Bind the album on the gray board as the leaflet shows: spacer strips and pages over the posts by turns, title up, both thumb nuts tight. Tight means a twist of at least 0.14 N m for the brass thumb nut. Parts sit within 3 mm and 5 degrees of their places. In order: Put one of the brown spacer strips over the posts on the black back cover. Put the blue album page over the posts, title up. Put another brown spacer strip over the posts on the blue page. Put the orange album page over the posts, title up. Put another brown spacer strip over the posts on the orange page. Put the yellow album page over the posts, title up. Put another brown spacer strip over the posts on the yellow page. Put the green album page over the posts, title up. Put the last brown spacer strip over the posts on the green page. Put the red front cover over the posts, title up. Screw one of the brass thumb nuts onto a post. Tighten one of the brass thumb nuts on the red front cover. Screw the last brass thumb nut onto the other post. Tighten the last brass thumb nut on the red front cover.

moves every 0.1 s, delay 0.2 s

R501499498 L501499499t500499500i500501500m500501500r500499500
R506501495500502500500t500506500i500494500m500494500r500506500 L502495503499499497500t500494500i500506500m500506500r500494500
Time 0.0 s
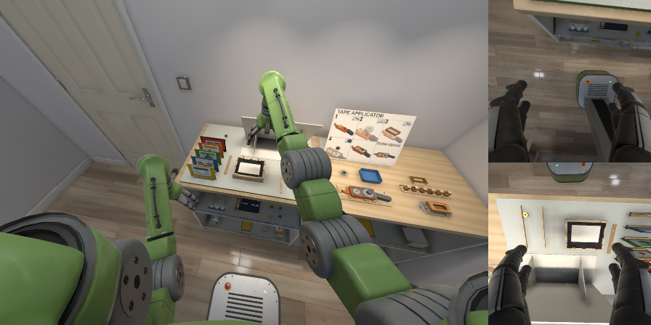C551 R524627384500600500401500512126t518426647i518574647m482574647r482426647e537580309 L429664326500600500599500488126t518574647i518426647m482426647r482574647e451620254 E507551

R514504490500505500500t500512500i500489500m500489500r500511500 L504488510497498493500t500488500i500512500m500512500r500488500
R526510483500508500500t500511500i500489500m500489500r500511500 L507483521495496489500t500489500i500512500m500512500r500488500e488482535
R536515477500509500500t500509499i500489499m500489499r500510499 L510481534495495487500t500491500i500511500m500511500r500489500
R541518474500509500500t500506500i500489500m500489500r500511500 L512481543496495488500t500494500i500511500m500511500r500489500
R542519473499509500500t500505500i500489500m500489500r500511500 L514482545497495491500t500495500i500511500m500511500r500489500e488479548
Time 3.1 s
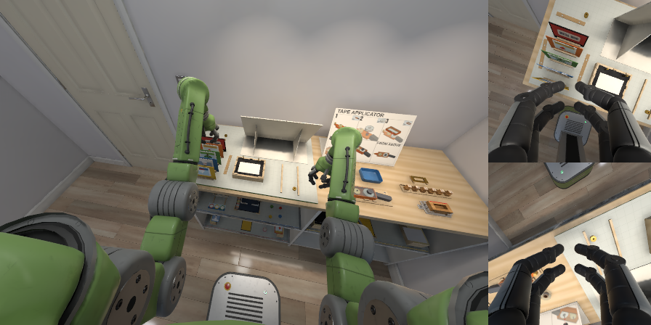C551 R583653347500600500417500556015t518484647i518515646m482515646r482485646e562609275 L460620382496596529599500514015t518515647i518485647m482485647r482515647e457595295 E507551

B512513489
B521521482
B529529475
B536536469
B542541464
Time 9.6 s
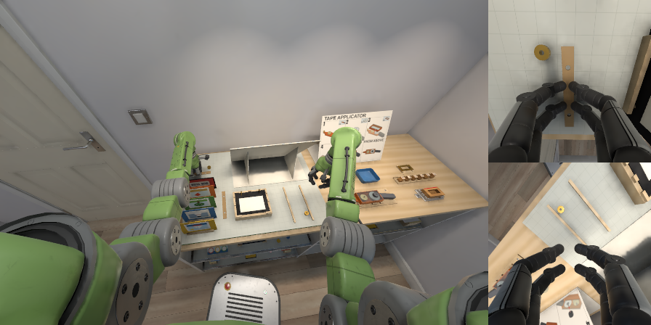C551 R583654347500600500418500557015t518484647i518515646m482515646r482485646e562609275 L432691386500600500512500401002t518506647i518487647m482489647r482510647e443615310 E507551

hold
L500497498
L501489498501500500500
L505475496503500498500
L512464491505500497500
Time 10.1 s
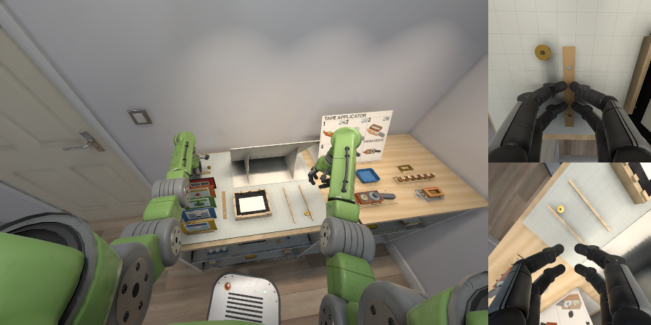C551 R583654347500600500418500557015t518484647i518515646m482515646r482485646e562609275 L432690385500600500512500401002t518507647i518489647m482489647r482510647e443615309 E507551

L518457484506499497500
L524456479506499496500
L529459476505500496500e510505474
L533464475504500496500e511505477
L536469474503500497500
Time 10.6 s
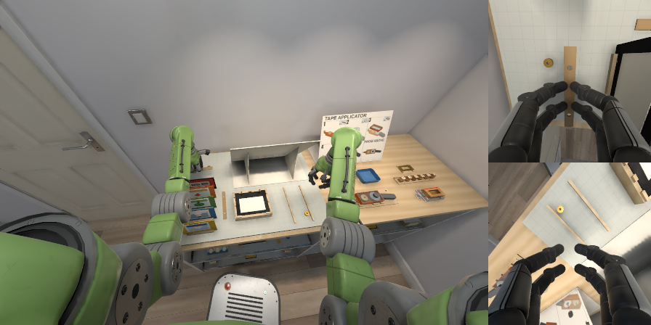C551 R583654347500600500418500557015t518484647i518515646m482515646r482485646e562609275 L441670379505599511514510402002t518507647i518489647m482489647r482510647e447619294 E507551

L538473473502500497500
L542478472502500497500
L545483472
L547491473
L549497475
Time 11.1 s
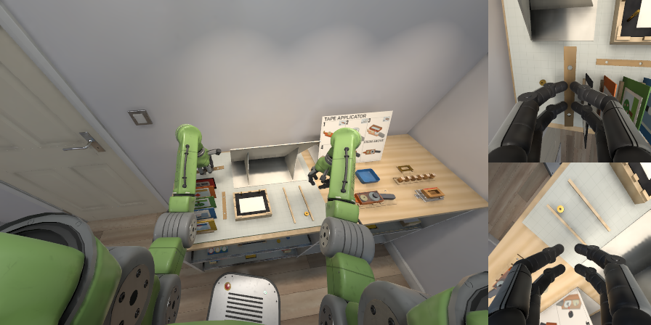C551 R583654347500600500418500557015t518484647i518515646m482515646r482485646e562609274 L461657366509598518515517402002t518507647i518489647m482489647r482510647e454621280 E507551

L550505478498501500500
L550510481497501501500
L549517483495501502500
L547520484494502503500e517502504
L543522486494502503500e518502507
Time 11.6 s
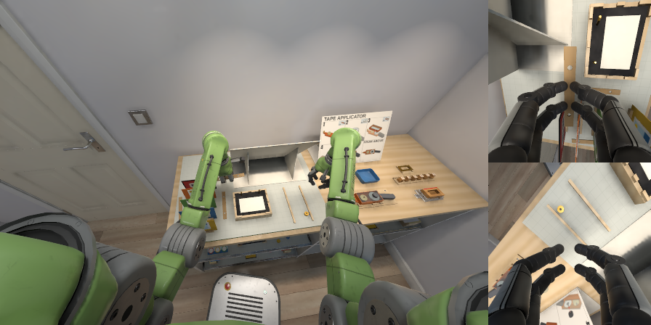C551 R583654347500600500418500557015t518484647i518515646m482515646r482485646e562609275 L487658355508599515514514402002t518507647i518489647m482489647r482510647e462621275 E507551

L538523488493502503500e518500509
L529520490493501503500e516497511
L519516492494501503500e513497510
L509509495497501502500e507499506
Le503500503
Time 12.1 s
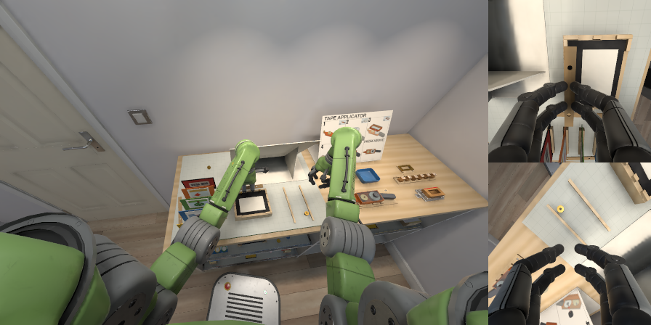C551 R583654347500600500418500557015t518484647i518515646m482515646r482485646e562609275 L506669348501600503510503401002t518507647i518489647m482489647r482510647e470620280 E507551

hold
hold
L499499499
hold
L499499500
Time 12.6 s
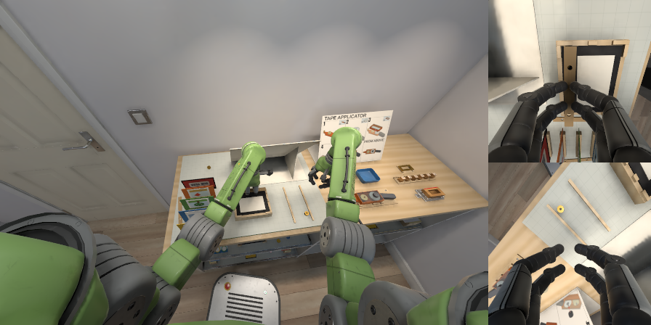C551 R583654347500600500418500557015t518484647i518515646m482515646r482485646e562609275 L508671348500600501510501400002t518507647i518489647m482489647r482510647e471620280 E507551

L499499501
hold
hold
hold
L499501499500499500500
L499502499501497500500
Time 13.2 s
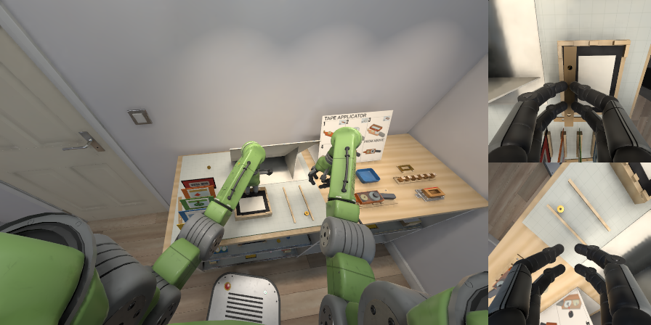C551 R583654347500600500418500557015t518484647i518515646m482515646r482485646e562609275 L507671348500600501510501400002t518507647i518489647m482489647r482510647e471619280 E507551

L499503499
L499504499501499500500
L499505499
L499506499
L499505499
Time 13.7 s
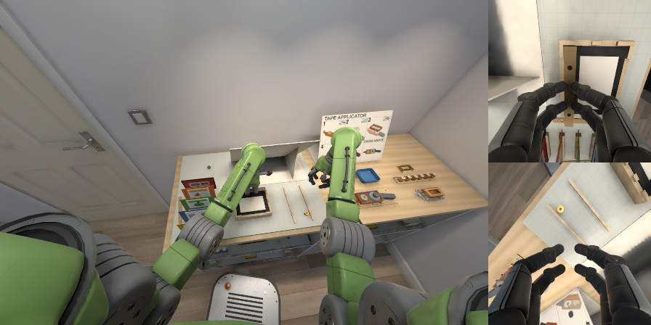C551 R583654347500600500418500557015t518484647i518515646m482515646r482485646e562609275 L507673348500600502512502401002t518507647i518489647m482489647r482510647e470621279 E507551

L500505499
L500505499
L499505499
L499505499
L499505499
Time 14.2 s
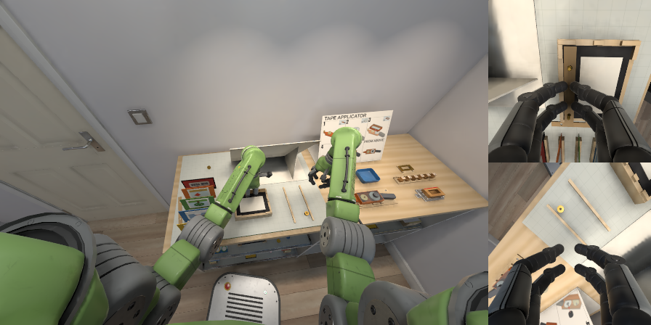C551 R583654347500600500418500557015t518484647i518515646m482515646r482485646e562609275 L507676348499600502512502401002t518507647i518489647m482489647r482510647e470622279 E507551

L499505499
L499505499
L499505499
L500505499
L500506499
